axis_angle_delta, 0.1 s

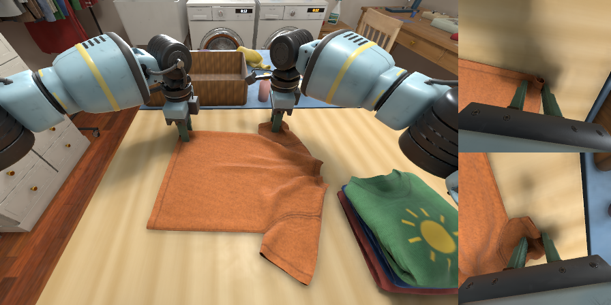R 671 -131 814, 0 -1 -100, 100 -5 0, 31. L 626 129 814, 0 0 -100, 100 -6 0, 29. Base. Camera 231 1 1173, 67 1 -74, 2 -100 0

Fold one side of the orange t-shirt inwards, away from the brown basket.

right position: -0.2 0.0 -0.2; gripper: 2.7
left position: -0.2 0.1 -0.3; gripper: 2.4
base: 0.0 0.0 0.0
